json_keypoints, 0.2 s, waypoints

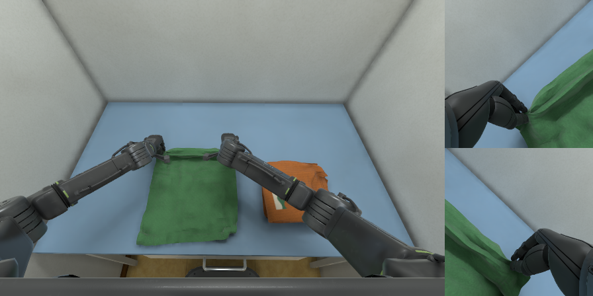R 581 -12 855, 19 0 -98, 98 0 19, 0, tips 12 32 105, 17 44 106, 3 41 105, -11 38 103, -23 40 92. L 574 241 853, 19 0 -98, -98 0 -19, 0, tips 13 -30 105, 19 -42 106, 4 -40 107, -10 -39 103, -23 -40 92. Base. Head 0 54. Camera 127 1 1498, 58 0 -82, 0 -100 0
{"right": {"points": [558.2, -12.3, 972.8, 571.1, -12.4, 853.1, 590.7, -12.5, 856.8], "thumb": [12.3, 31.5, 105.2], "index": [17.3, 43.6, 105.8], "middle": [2.7, 41.4, 105.2], "ring": [-10.6, 38.3, 102.7], "little": [-23.0, 40.2, 91.8]}, "left": {"points": [551.4, 241.5, 971.0, 564.1, 241.4, 851.3, 583.8, 241.3, 855.1], "thumb": [12.9, -29.6, 105.3], "index": [18.9, -42.2, 105.5], "middle": [3.6, -40.4, 106.7], "ring": [-10.4, -38.6, 102.5], "little": [-22.9, -39.6, 92.1]}, "base": [0.0, 0.0, 0.000], "head": [0.000, 0.951]}

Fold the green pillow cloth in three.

{"right": {"points": [525.5, -12.9, 981.7, 549.8, -13.2, 863.7, 569.0, -13.2, 869.4], "thumb": [14.4, 48.5, 99.2], "index": [16.6, 32.9, 101.4], "middle": [3.3, 37.4, 103.2], "ring": [-10.5, 39.0, 102.6], "little": [-23.0, 40.9, 91.8]}, "left": {"points": [518.9, 241.7, 980.7, 542.5, 241.3, 862.6, 561.7, 241.2, 868.1], "thumb": [14.5, -47.7, 98.7], "index": [16.9, -32.7, 101.9], "middle": [4.1, -33.9, 103.4], "ring": [-10.4, -38.8, 102.3], "little": [-23.2, -40.0, 92.0]}, "base": [0.1, -0.1, 0.000]}
